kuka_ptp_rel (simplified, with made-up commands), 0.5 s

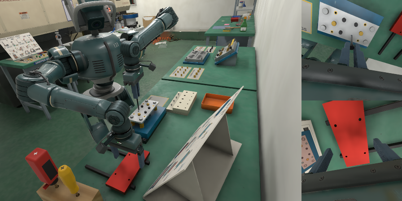R joints 99 32 -113 72 -76 76 -76, 564 -216 65, -1 1 -100, -92 -38 0, 100. L joints 121 9 -109 99 -60 74 110, 382 -25 184, 0 0 -100, 49 -87 0, 11. Torso joints 353. Base. Camera 963 -400 565, -67 53 -52, 65 75 -9

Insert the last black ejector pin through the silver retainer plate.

L: PTP_REL {A1 -1.93, A2 -0.32, A3 -1.68, A4 1.58, A5 -2.42, A6 -3.16, A7 1.48}
L: GRIP(8.1)
